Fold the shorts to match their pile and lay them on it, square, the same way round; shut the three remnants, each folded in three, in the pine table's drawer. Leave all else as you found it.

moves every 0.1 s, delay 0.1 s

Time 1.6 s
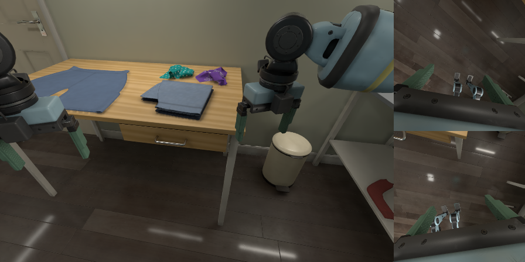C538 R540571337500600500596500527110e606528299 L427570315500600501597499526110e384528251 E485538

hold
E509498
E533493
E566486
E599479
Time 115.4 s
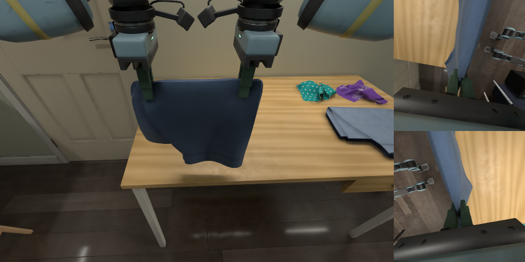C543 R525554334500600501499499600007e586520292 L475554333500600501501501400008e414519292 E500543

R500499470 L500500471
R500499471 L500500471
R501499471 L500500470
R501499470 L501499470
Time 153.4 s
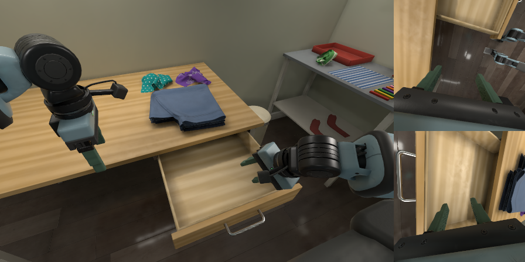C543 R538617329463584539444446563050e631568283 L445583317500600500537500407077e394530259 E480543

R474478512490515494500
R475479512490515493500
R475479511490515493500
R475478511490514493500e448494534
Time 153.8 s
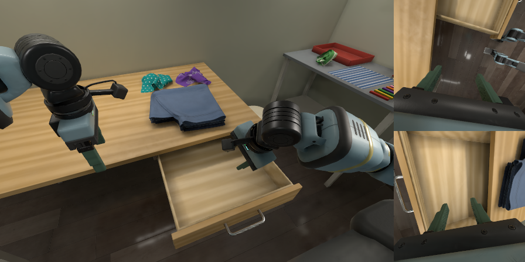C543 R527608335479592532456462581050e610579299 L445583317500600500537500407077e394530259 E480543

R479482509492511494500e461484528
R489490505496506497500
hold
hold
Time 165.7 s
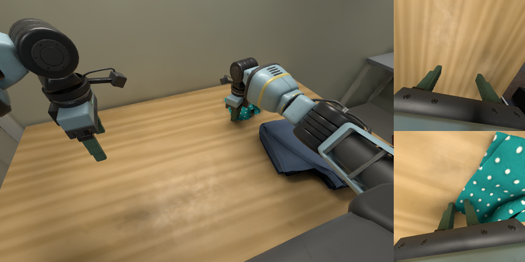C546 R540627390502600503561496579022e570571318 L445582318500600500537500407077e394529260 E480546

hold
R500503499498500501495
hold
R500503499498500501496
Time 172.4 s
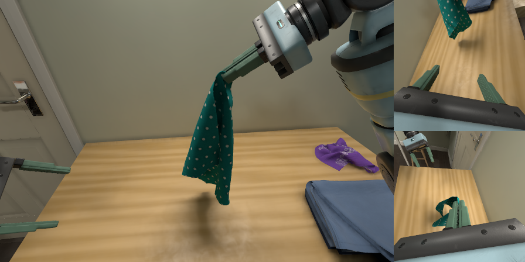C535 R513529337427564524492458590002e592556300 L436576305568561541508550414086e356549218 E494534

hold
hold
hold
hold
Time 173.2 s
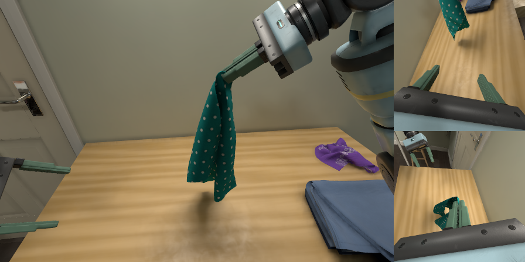C535 R513529337427564524492458590002e592556300 L436576305568561541508550414086e356549218 E494534

hold
hold
hold
hold
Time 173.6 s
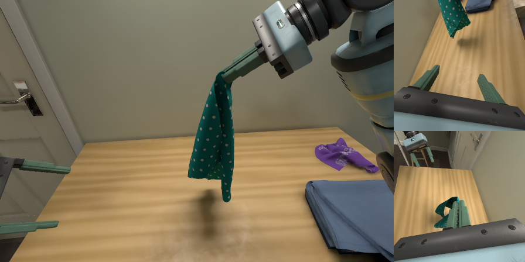C535 R513529337427564524492458590002e592556300 L436576305568561541508550414086e356549218 E494534

hold
hold
hold
hold
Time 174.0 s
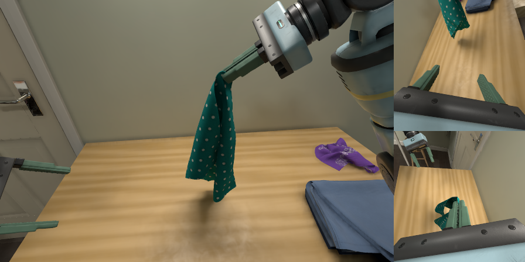C535 R513529337427564524492458590002e592556299 L436576305568561541508550414086e356549218 E494534

hold
hold
hold
hold
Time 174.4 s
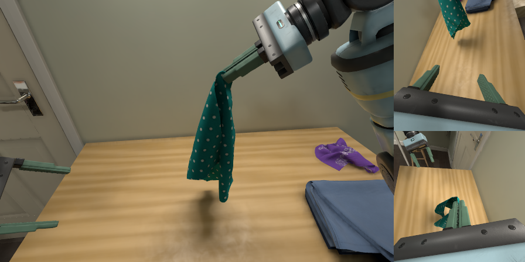C535 R513529337427564524492458590002e592556299 L436576305568561541508550414086e356549218 E494534

hold
hold
hold
hold
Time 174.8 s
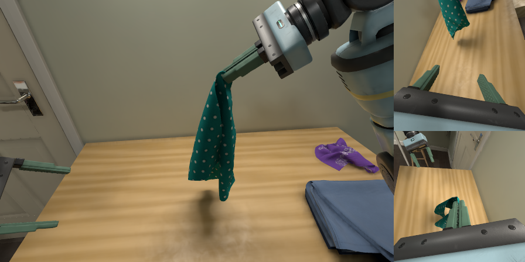C535 R513529337427564524492458590002e592556299 L436576305568561541508550414086e356549218 E494534

hold
hold
hold
hold
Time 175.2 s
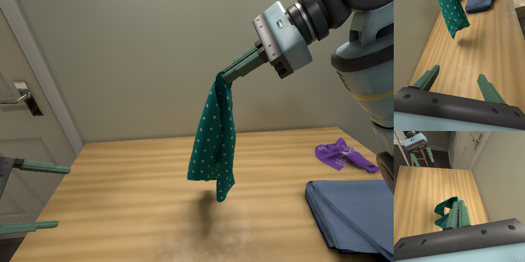C535 R513529337427564524492458590002e592556300 L436576305568561541508550414086e356549218 E494534

hold
hold
hold
hold
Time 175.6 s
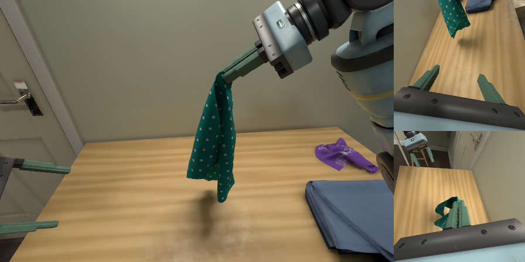C535 R513529337427564524492458590002e592556300 L436576305568561541508550414086e356549218 E494534

hold
hold
hold
hold
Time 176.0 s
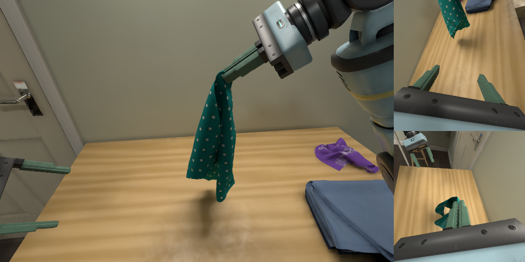C535 R513529337427564524492458590002e592556300 L436576305568561541508550414086e356549218 E494534

hold
hold
hold
hold
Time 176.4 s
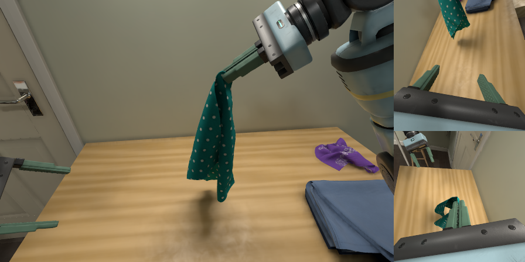C535 R513529337427564524492458590002e592556300 L436576305568561541508550414086e356549218 E494534

hold
hold
hold
hold
R500500500498501500500
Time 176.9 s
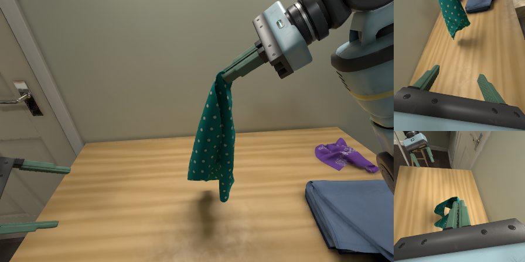C535 R513529337427564524492458590002e592556300 L436576305568561541508550414086e356549218 E494534

R500500500489509503500
R500500500480518507500
R500500500475522508500
R500500500475522508500
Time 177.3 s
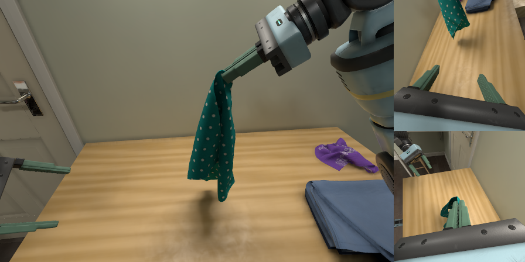C535 R513529337427564524511476597002e592556300 L436576305568561541508550414086e356549218 E494534

R500499500475522509500
R500500500474523509500
R500500500474523509500
R500500500474523508500
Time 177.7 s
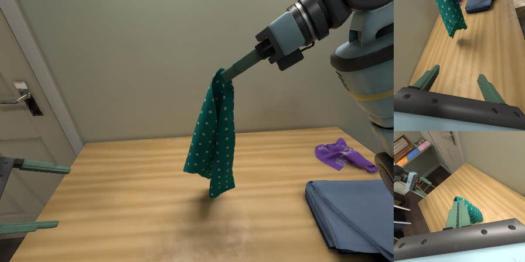C535 R513529337427564524543516589002e592556300 L436576305568561541508550414086e356549218 E494534

R500500500474523508500
R500500500474523509500
R500500500474523509500
R500500500474522509500
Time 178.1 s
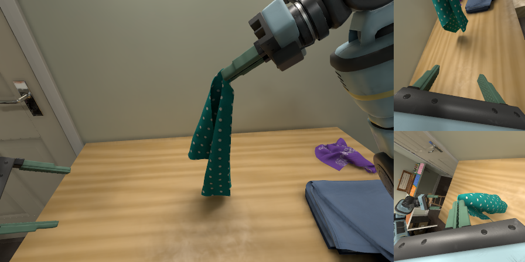C535 R513529336427564524564552557002e591557300 L436576305568561541508550414086e356549218 E494534

R500500500474522508500
R499500500474523508500
R499500500475523508500
R500500500475523509500
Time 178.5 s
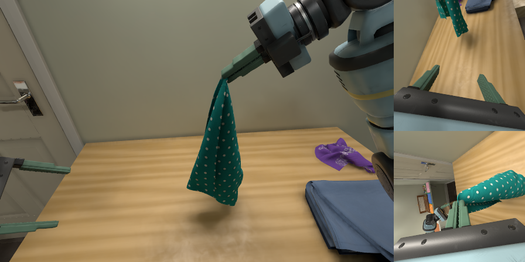C535 R513529337427564524568573510002e591557300 L436576305568561541508550414086e356549218 E494534

R501500500474523509500e503499499
R500500500474522508500
R500500500474522508500
R500500500474523509500
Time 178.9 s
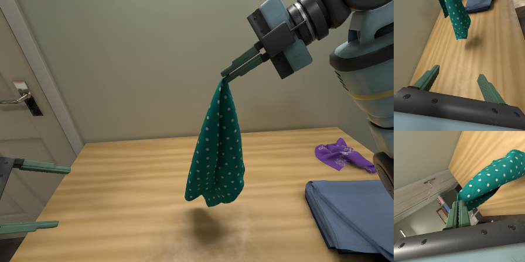C535 R513529337427564524554575461002e591556300 L436576305568561541508550414086e356549218 E494534

R500500500474523509500
R500500500475523508500
R500500500474523508500
R500500500476521508500
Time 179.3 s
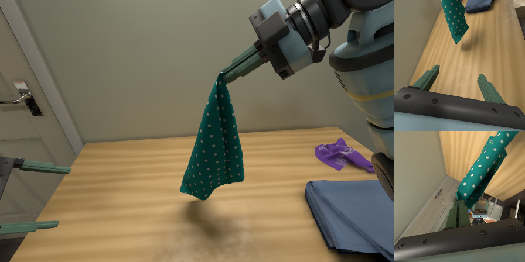C535 R513529337427564524520553418002e591557300 L436576305568561541508550414086e356549218 E494534

R500500500485513505500
R500500500494505502500
hold
hold
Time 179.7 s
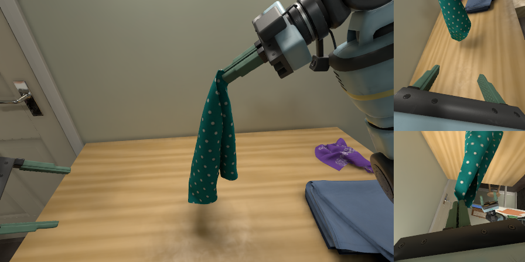C535 R513529337427564523508542410002e590557300 L436576305568561541508550414086e356549218 E494534

hold
hold
R500500499
hold
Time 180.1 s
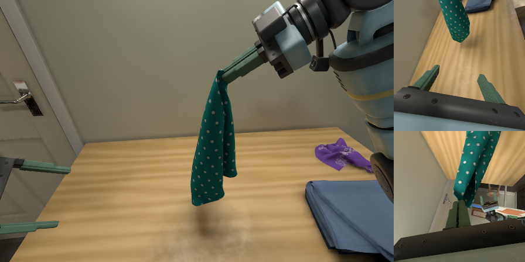C535 R513529337427564523508542410002e590557300 L436576305568561541508550414086e356549218 E494534

hold
hold
hold
hold
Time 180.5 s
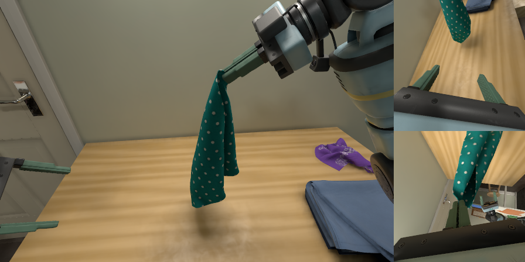C535 R513529336427564523508542410002e590557300 L436576305568561541508550414086e356549218 E494534

hold
hold
hold
hold
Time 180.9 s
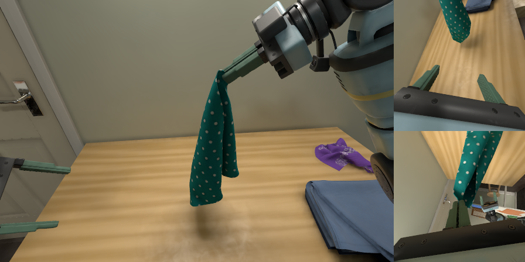C535 R513529336427564523508542410002e591557300 L436576305568561541508550414086e356549218 E494534

hold
hold
hold
hold
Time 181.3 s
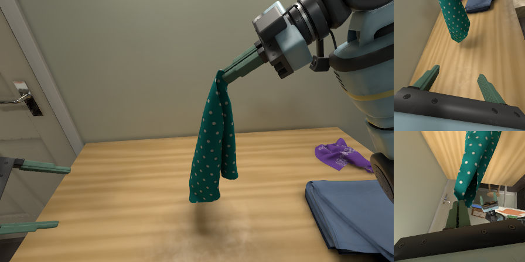C535 R513529336427564523508542410002e591557300 L436576305568561541508550414086e356549218 E494534

hold
hold
hold
hold
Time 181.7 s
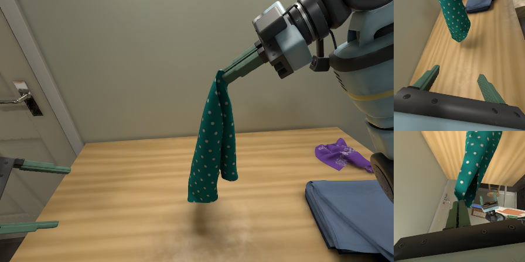C535 R513529336427564523508542410002e591557300 L436576305568561541508550414086e356549218 E494534

hold
hold
hold
hold
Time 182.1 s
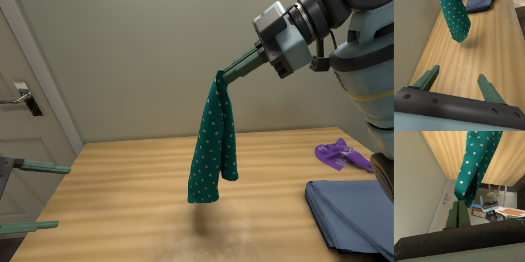C535 R513529336427564523508542410002e591557300 L436576305568561541508550414086e356549218 E494534

hold
hold
hold
hold
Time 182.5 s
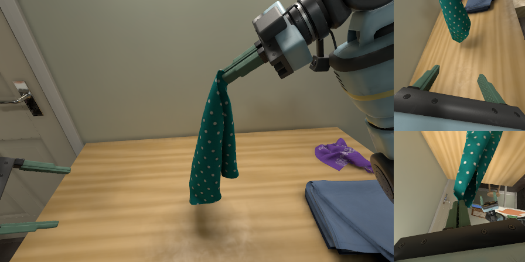C535 R513529336427564523508542410002e591557300 L436576305568561541508550414086e356549218 E494534

hold
hold
hold
hold
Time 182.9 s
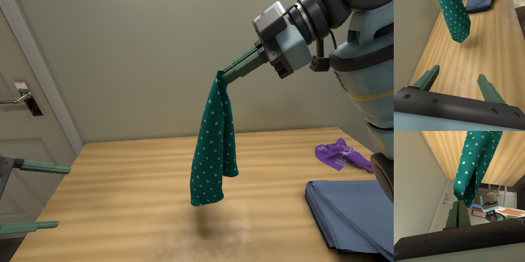C535 R513529336427564523508542410002e590557300 L436576305568561541508550414086e356549218 E494534

hold
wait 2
R501500502505497496500
R502501504511494492500
R502501505513492490500
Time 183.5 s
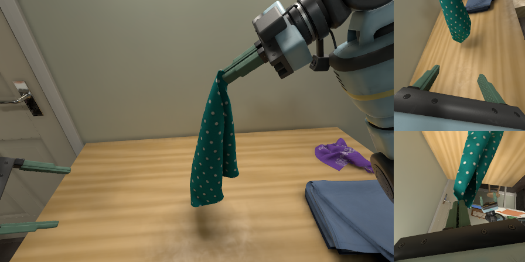C535 R513529337428565524510544411002e590556300 L436576305568561541508550414086e356549218 E494534

R502500506512492490500
R501500506512492490500
R501501506513492490500
R502500506513492491500
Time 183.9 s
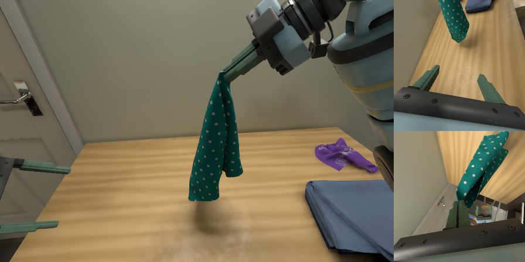C535 R514529339435570528528557423002e590553301 L436576305568561541508550414086e356549218 E494534

R502500506513492491500
R502500505513492490500
R502501505513492490500
R502500506512492490500
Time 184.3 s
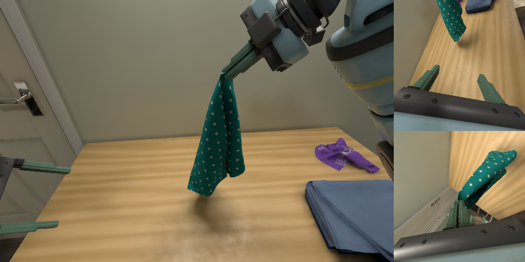C535 R515530342441573535545565439002e590550301 L436576305568561541508550414086e356549218 E494534

R502500506512492490500
R501500506513492491500
R501500506513493491500
R501500506513492490500
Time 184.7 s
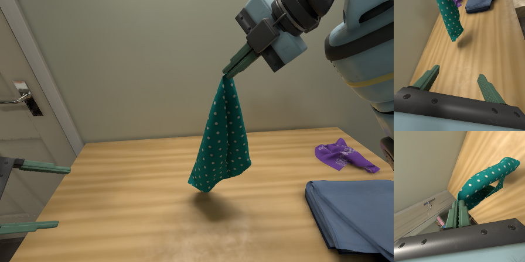C535 R515530344447574542561567458002e590548300 L436576305568561541508550414086e356549218 E494534

R502499506512492490500
R502499506512492490500
R502499506513492491500
R501500506513492490500
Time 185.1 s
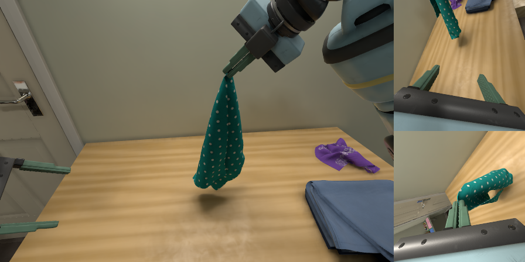C535 R516529347453573550574563478002e591546300 L436576305568561541508550414086e356549218 E494534

R501500506512492490500
R501499506512492490500
R501499506513492491500
R501499506513492491500
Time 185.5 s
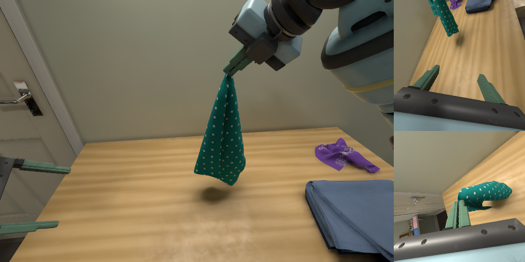C535 R517529349457569558584554499002e593546300 L436576305568561541508550414086e356549218 E494534

R501499506512493491500
R500499504507496494500
hold
R500500500
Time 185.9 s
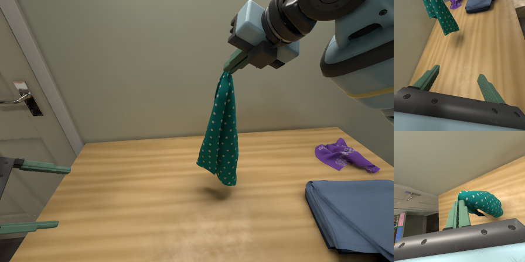C535 R517529352459564565589542515002e594546299 L436576305568561541508550414086e356549218 E494534

R500500500500499500500
hold
hold
hold
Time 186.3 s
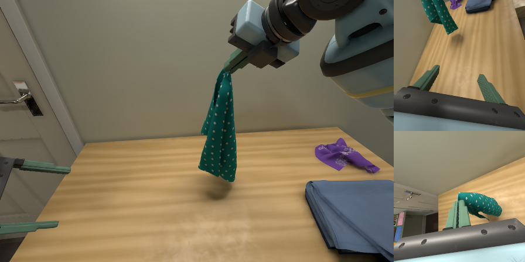C535 R517529352458564564589542516002e594546299 L436576305568561541508550414086e356549218 E494534

hold
hold
hold
hold
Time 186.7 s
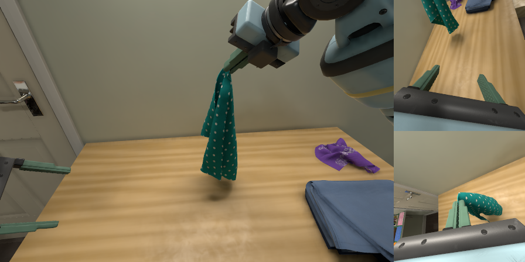C535 R517529352458564564589542516002e594546299 L436576305568561541508550414086e356549218 E494534

hold
hold
hold
hold
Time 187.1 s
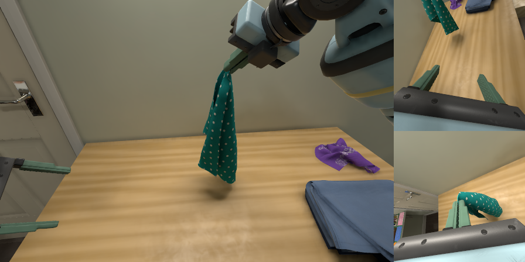C535 R517529352458564564589542516002e594546299 L436576305568561541508550414086e356549218 E494534

hold
hold
hold
hold
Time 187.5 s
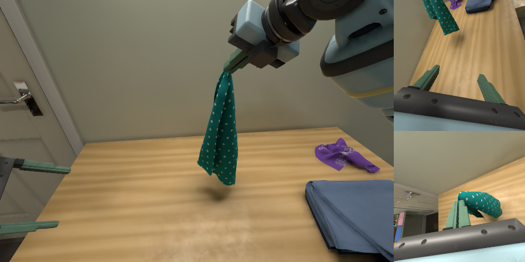C535 R517529352458564564589542516002e594546299 L436576305568561541508550414086e356549218 E494534

hold
hold
hold
hold
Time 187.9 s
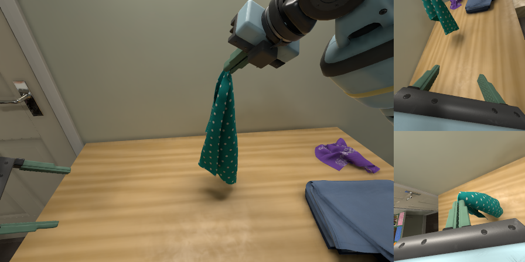C535 R517529352458564564589542516002e594546299 L436576305568561541508550414086e356549218 E494534

hold
hold
hold
hold
